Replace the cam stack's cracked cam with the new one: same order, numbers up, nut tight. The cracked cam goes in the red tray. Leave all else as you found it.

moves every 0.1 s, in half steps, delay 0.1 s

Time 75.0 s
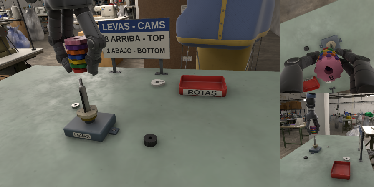C527 R467531352500600500423500564044t500468676i515534678m485534678e453423461

R572496471e545490460
R582500468e541506456
R584504465e540514453
R580518467e539520452
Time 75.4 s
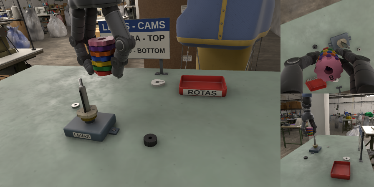C527 R482532346500600500423500564044t500468676i515534678m485534678e462420454

R576530469
R567548474
R555562480
R536574488
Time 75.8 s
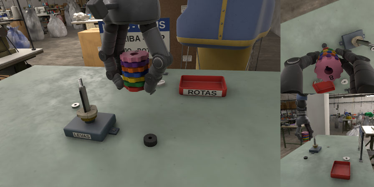C527 R497540339500600500423500564044t500468676i515534678m485534678e470425444

R521574494
R510566498
R506554499e490550484
R504536501e489542488
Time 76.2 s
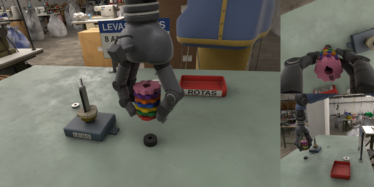C527 R500556338500600500423500564044t500468676i515534678m485534678e470434439

R503522503
R502506501
hold
hold
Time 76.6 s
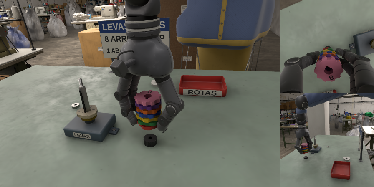C527 R500561338500600500423500564044t500468676i515534678m485534678e468440438

R503502500
R503512500
R503526503
R502534501
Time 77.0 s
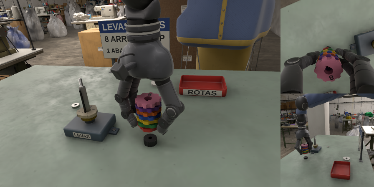C527 R500563338500600500423500564044t500468676i515534678m485534678e468441437

R503534500
R503528500
R503518503
R502510501
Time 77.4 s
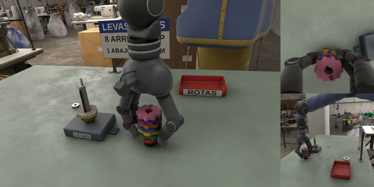C527 R500570338500600500423500564044t500468676i515534678m485534678e468445436

R502502501
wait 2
Rt500507498i500494499m500494499
R503498500t500502500i500498500m500498500
Rt500499500i500501500m500501500
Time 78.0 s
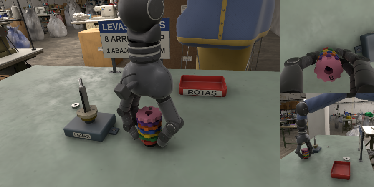C527 R500571338500600500423500564044t500467676i515534678m485534678e467446436

R503496500t500498500i500502500m500502500
R502486501t500497500i500504500m500504500
R502470501t500496500i500504500m500504500
R503444503t500491500i500507500m500508500
R504424501t500492500i500505500m500505500
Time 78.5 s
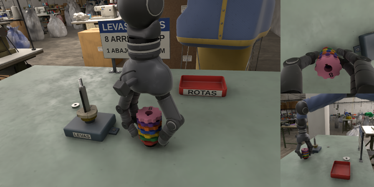C527 R500568338500600500423500564051t500464677i515538678m485537678e468445436

R504408501m500504500
R503402500
R503404500
R499412502503496500500
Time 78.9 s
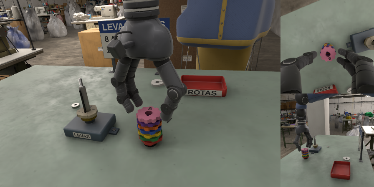C527 R500550338500600499423501564063t500456677i515542678m485542678e469434440

R489422507503486500500
R473436514500476500500
R456458523500468500500
R439478531500460500500e482472532
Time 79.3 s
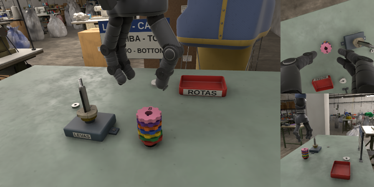C527 R497534339500600500417500556064t500456677i515542678m485542678e470424444

R424492537500450500500
R415496542500440500500
R411498544502438501500
R416498540502442501500
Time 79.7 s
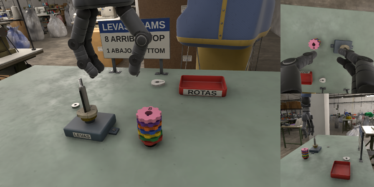C527 R481532347501600500403501523064t500456677i515542678m485542678e464418454

R428506535500452500500
R441514529499464502500
R461534520499474502500
R480554512500480500500
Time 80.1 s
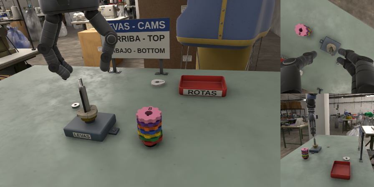C527 R465533354500600500401500487064t500456677i515542678m485543678e459415462

R493570505
R500574503
R504574501
R504566501499500502500
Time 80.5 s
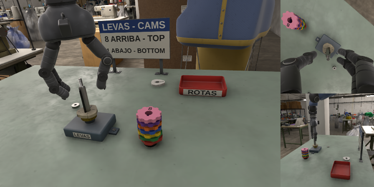C527 R462548356501600500403501478064t500456677i515542678m485543678e455421460

R503550503
R504528501
R503512500
hold
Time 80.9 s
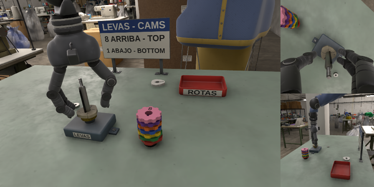C527 R462559356500600500403500478064t500456677i515542678m485543678e453428458

hold
hold
R502498501t500505500i500495500m500495500
R501502498
Rt500505500m500495500
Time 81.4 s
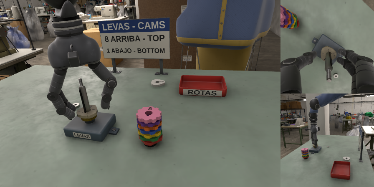C527 R462560356500600500403500478063t500457677i515542678m485542678e453428458

Rt500505500i500495500m500495500
Rt500505500i500495500m500495500
Rt500505500i500495500m500495500
Rt500505500i500495500m500500499
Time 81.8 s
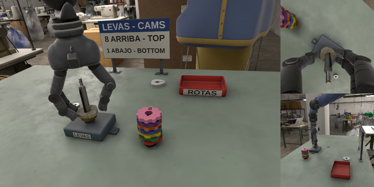C527 R462560355500600500403500478050t500463677i515536678m485536678e453429457

Rt500505500i500495500m500501500
Rt500505500i500495500
R503496500t500502500i500499500m500497500
R502488501t500504498i500497499m500495499
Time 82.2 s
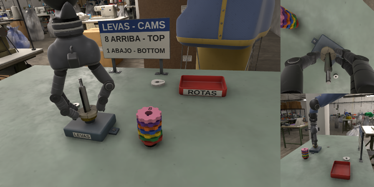C527 R462560355500600500403500478044t500468677i515532678m485537678e453429458

R502476501t500506498i500495499m500493499
R502458501t500504498i500497499m500496499
R503444500t500504500i500497500m500496500
R503438500t500504500i500497500m500496500
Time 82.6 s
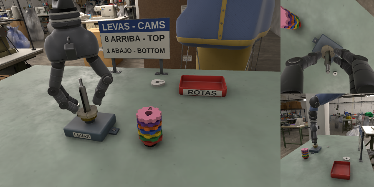C527 R461554355500600500403500478035t500473675i515529677m485531677e453426459

R504450501t500502502i500497501m500497501
R504474501t500502502i500496501m500497501
Rt500503501i500496501m500496501
R500498500t500505500i500495500m500495500
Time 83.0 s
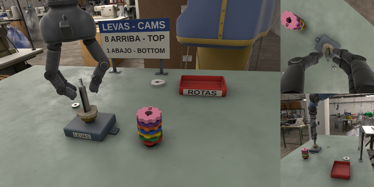C527 R462546355500600500403500478029t500475677i515525678m485528678e455421461

R503498500t500506500i500494500m500495500
R504496501t500506500i500494500m500494500
Rt500505500i500494500m500495500
Rt500506500i500494500m500495500
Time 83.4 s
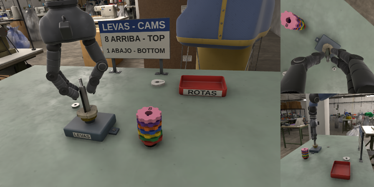C527 R462546355500600500403500478016t500482677i515519679m485522678e455421460

Rt500506500i500494500m500494500
Rt500500499i500494500m500495500
Rt500498499i500501499m500497500
R502502501t500488499i500511499m500508500
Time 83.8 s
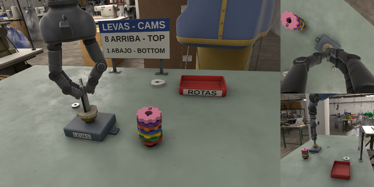C527 R462546355500600500403500478008t500484677i515513679m485516678e455421460

R502506501t500479499i500521499m500517500
R503508500t500473499i500528499m500524500
R503510500t500480500i500521500m500521500
R504512501t500490500
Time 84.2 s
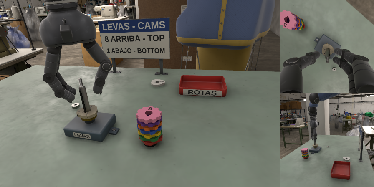C527 R461548355500600500403500478050t500461676i515535678m485533678e455422460

R503512503
R502510501
R503510500
R503510500
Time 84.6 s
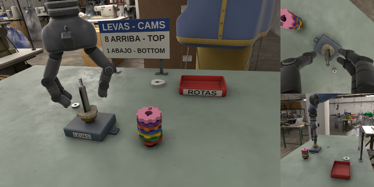C527 R461551355500600500403500478064t500456676i515543678m485542678e454423460

R503510500
R503512500
R503514500
R502516501
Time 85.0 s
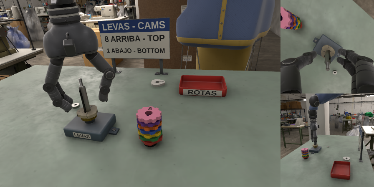C527 R461554355500600500403500478064t500456676i515543678m485543678e454425459

R503518503
R504520501
R503518500
R503510500
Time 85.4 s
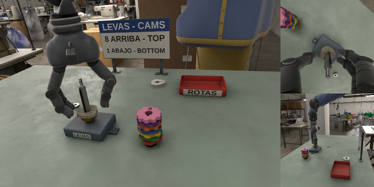C527 R461559355500600500403500478064t500456676i515543678m485543678e453428458

hold
hold
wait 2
R502500501t500505500i500495500m500495500
R503502503
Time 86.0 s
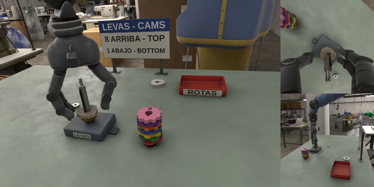C527 R461560355500600500403500478064t500456676i515543678m485543678e453429457

R503502503m500495500
Rt500505500i500495500m500494500
Rt500505500i500495500m500494500
Rt500505500i500495500m500494500
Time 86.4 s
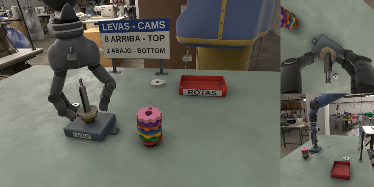C527 R461561356500600500403500478054t500461676i515538678m485537678e452429458

Rt500505500i500495500m500499499
Rt500505500i500495500m500500499
Rt500505500i500495500
Rt500501500i500499500m500498500
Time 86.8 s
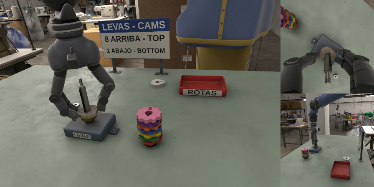C527 R461561356500600500403500478045t500466677i515532678m485535678e452429458

Rt500504499i500497499m500494499
R503496500t500508497i500494498m500491498
R503492500t500510497i500493498m500491498
R503484500i500492498m500491498
R504470501i500493499
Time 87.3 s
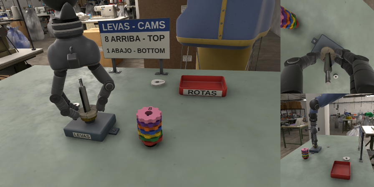C527 R461560355500600500403500478042t500468676i515530677m485534678e453429458

R503458503t500506499i500496500m500492499
R502452501t500503500i500497500m500496500
R503446500t500503500i500497500m500497500
R503454500t500500502i500498501m500499501
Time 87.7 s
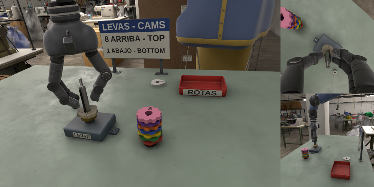C527 R461552356500600500403500478026t500477674i515524677m485525677e453425459

R503474500t500500502i500498501m500498501
R502494501t500501502i500498501
Rt500503501i500496501m500497501
R503496500t500504500i500496500m500497500
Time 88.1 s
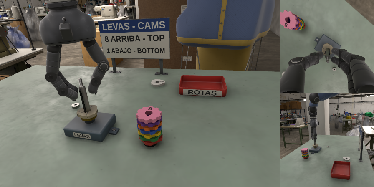C527 R461547355500600500403500478023t500478676i515522678m485524677e455422460

Rt500505500i500495500m500496500
R504496501t500505500i500495500m500496500
Rt500505500i500495500m500496500
Rt500505500i500495500m500496500
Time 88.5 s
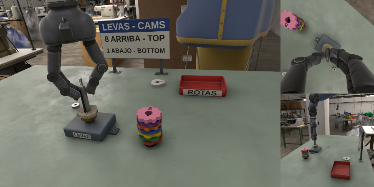C527 R462547355500600500403500478013t500483677i515516678m485520678e455422460

Rt500499500i500495500m500496500
Ri500498500m500498500
Rt500489499i500512499m500508500
R502496501t500479499i500522499m500517500
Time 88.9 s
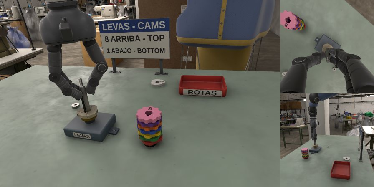C527 R462547355500600500403500478010t500483677i515513678m485516678e455422460

Rt500473499i500532498m500524500
Rt500480500i500522500m500520500
R504500501t500490500i500512500
R503506500i500502501
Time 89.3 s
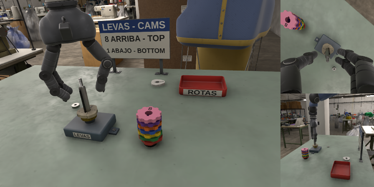C527 R461547355500600500403500478061t500457676i515542677m485539678e455421460

R503510500
R503514500
R502514501
R502514501
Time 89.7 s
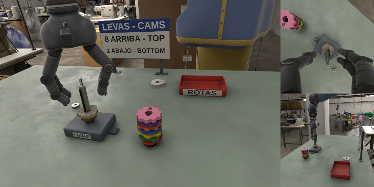C527 R461550355500600500403500478064t500456676i515542678m485542678e454423460

R502512501
R503512500
R503514500
R503516500
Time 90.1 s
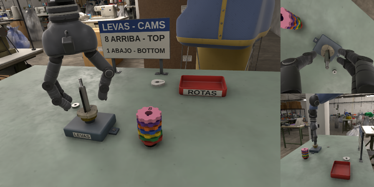C527 R461553355500600500403500478064t500456676i515542678m485542678e454425459

R503520503
R503522503
R503520500
R503518500
